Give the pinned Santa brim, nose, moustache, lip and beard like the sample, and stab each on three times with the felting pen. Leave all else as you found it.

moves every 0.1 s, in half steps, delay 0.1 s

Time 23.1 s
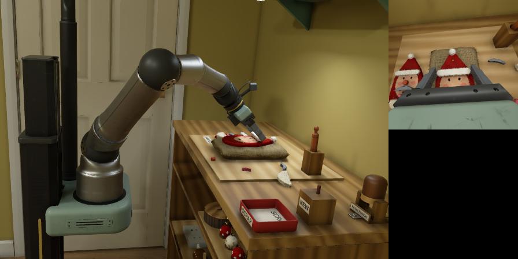C514 R564582556567573514520500402085e482522471

R500502500
hold
hold
hold
hold
R499474497
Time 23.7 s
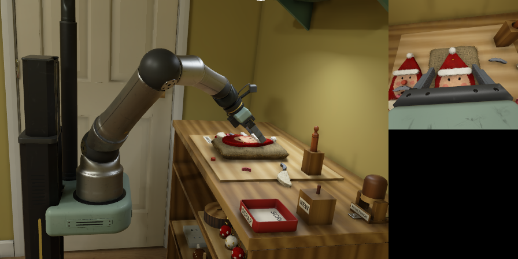C514 R565583556567573514520500402093e482522471

R493450496499506502500e485488502
R468446482499522504500e467472511
R443458467498538508500e448458519
R421484456500550508500e440452525
R413512452501556511460e443456528
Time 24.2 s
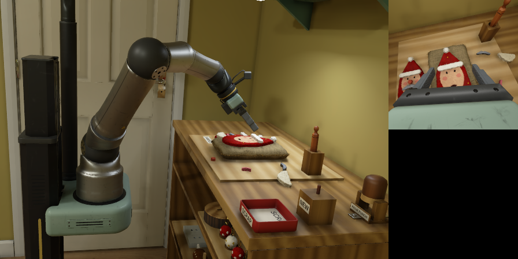C514 R556572551566575500500500400093e474516473

R409524450503558511460e447462527
R407526450503558511460e453470523
R408526452503558511475e461478517
R411528455505556510500e467484513
R425532464504546508500e474488509
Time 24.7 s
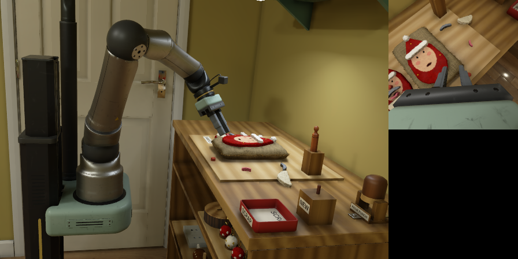C514 R529579537548582468444501417028e459506479

R444534472504536508500
R467530483503522505500
R484524491501510503500
R493514496
R498504499
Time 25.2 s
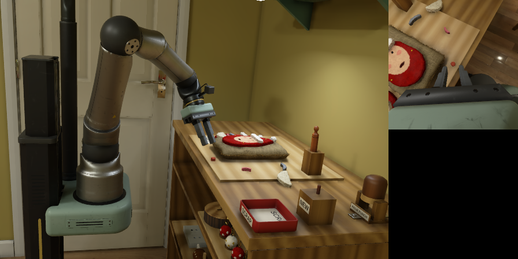C514 R520586532539584462430500429028e456505481

hold
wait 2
R511514493
R520526483
R521532479e511500504
R518534483e513500504
